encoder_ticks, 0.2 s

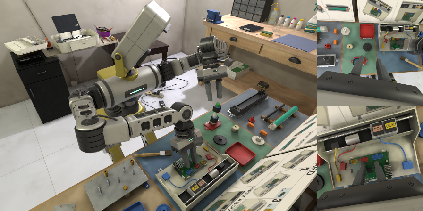R joints 107 15 -97 97 -95 83 84, 470 -1 886, 37 0 -93, -2 -100 -1, 26. L joints 123 62 -79 123 -76 96 50, 374 211 1039, 46 -12 -88, -26 -97 0, 36. Torso joints 257. Base. Camera 741 -373 1503, -61 49 -62, 61 79 1
3264,2221,947,3154,965,2990,2999,26,3446,2756,1147,3449,1187,3135,2613,36,257,0,0,2048

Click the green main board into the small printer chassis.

3246,2218,934,3149,962,2978,2997,26,3445,2752,1145,3440,1186,3136,2608,36,255,0,0,2048
